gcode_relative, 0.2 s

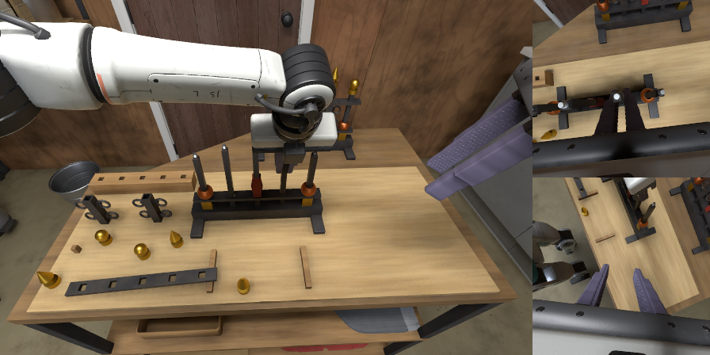R 374 -254 292, 17 29 -94, 86 -51 0, 47. L 530 -63 171, 42 0 -91, -1 -100 0, 12. Base. Head -3 46. Camera 151 -4 531, 69 -4 -72, -5 -100 0

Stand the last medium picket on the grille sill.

T2 G91 G1 X0.0 Y0.1 Z-4.5 A0.0 B0.0 C0.0 S0.0
